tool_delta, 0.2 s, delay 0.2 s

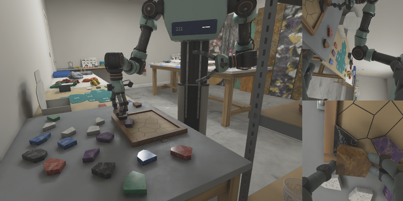R -162 262 782, 0 100 0, 61 0 -79, 51, tips 0 -35 145, 12 33 146, -12 34 146. L 232 77 884, -95 15 27, -13 -99 8, 126, tips 0 75 145, 12 -74 147, -12 -74 147. Base. Camera 328, -1 27 96, 100 3 0

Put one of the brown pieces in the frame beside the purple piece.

R531592503500500555485t500509498i500492499m500493499 L500500499500500500500 B500500500
